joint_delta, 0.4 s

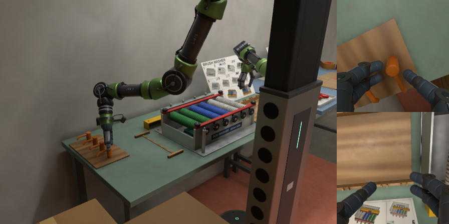R joints 21 -12 115 -37 -86 -114, 363 -398 164, 0 0 -100, 0 100 0, 53, tips 0 -35 145, 12 35 147, -12 35 147. L joints 30 16 66 -35 -102 -61, 426 494 64, 0 0 -100, -87 50 0, 32, tips 0 25 146, 12 -24 147, -12 -24 147. Torso joints 772. Base. Camera -658 1058 719, 71 -59 -39, -64 -76 0

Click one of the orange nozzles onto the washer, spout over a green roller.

R500500500500500500501t500500500 L500510442505543530500i500500500m500500500 B500500500
